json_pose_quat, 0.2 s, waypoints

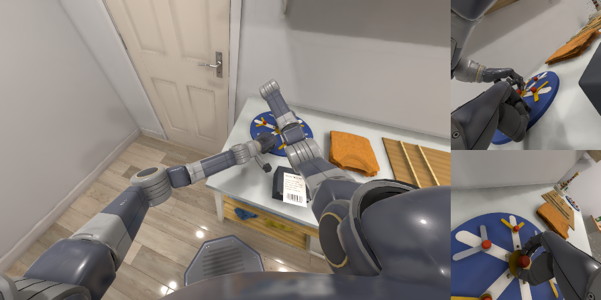R 591 -418 36, 0 0 -100, -33 -94 0, 28, tips 15 25 125, 24 68 126, 6 68 125, -10 40 61, -22 40 56. L 489 -323 19, 25 -48 -84, -39 74 -54, 0, tips 21 -44 80, 17 -50 125, 6 -43 74, -10 -40 66, -22 -38 60. Base. Head -12 53. Camera 105 -15 583, 59 -13 -80, -21 -98 0
{"right": {"position": [0.591, -0.418, 0.036], "rotation": [0.002, -0.986, 0.166, 0.000], "gripper": 0.028, "thumb": [0.015, 0.025, 0.125], "index": [0.024, 0.068, 0.126], "middle": [0.006, 0.068, 0.125], "ring": [-0.010, 0.040, 0.061], "little": [-0.022, 0.040, 0.056]}, "left": {"position": [0.489, -0.323, 0.019], "rotation": [0.066, -0.231, 0.931, -0.274], "gripper": 0.000, "thumb": [0.021, -0.044, 0.080], "index": [0.017, -0.050, 0.125], "middle": [0.006, -0.043, 0.074], "ring": [-0.010, -0.040, 0.066], "little": [-0.022, -0.038, 0.060]}, "base": [0.000, 0.000, 0.000], "head": [-0.210, 0.926]}

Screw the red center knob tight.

{"right": {"position": [0.592, -0.419, 0.035], "rotation": [0.002, -0.999, -0.034, 0.001], "gripper": 0.027, "middle": [0.006, 0.069, 0.126], "ring": [-0.010, 0.040, 0.065], "little": [-0.021, 0.039, 0.057]}, "left": {"position": [0.491, -0.323, 0.009], "rotation": [0.069, -0.234, 0.933, -0.266], "index": [0.017, -0.054, 0.125], "ring": [-0.010, -0.041, 0.066]}}
